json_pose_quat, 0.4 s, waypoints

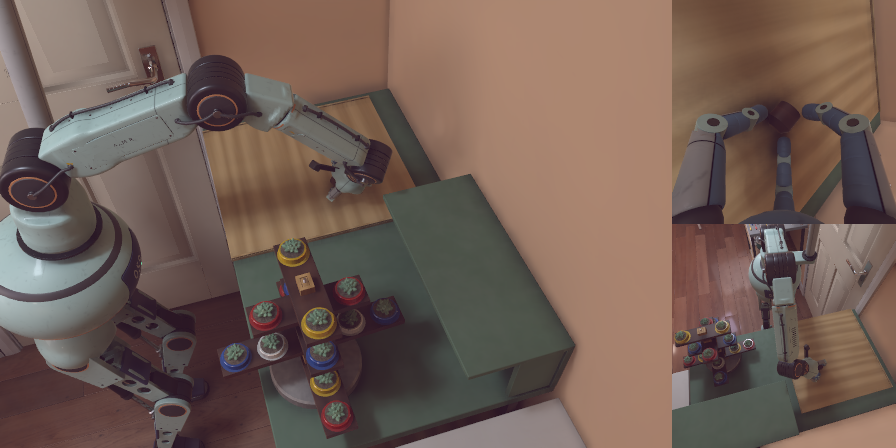R 558 170 32, -20 58 -79, 69 66 31, 45, tips 0 -30 146, 28 16 147, -26 15 147. Base. Camera 473 -900 1130, 4 65 -76, 99 -11 -4
{"arm": {"position": [0.558, 0.170, 0.032], "rotation": [0.206, -0.328, -0.886, -0.253], "gripper": 0.045, "thumb": [0.000, -0.030, 0.146], "index": [0.028, 0.016, 0.147], "middle": [-0.026, 0.015, 0.147]}, "base": [0.000, 0.000, 0.000]}

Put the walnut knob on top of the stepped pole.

{"arm": {"position": [0.558, 0.174, 0.031], "rotation": [0.218, -0.286, -0.901, -0.243], "gripper": 0.044, "index": [0.026, 0.016, 0.147]}}
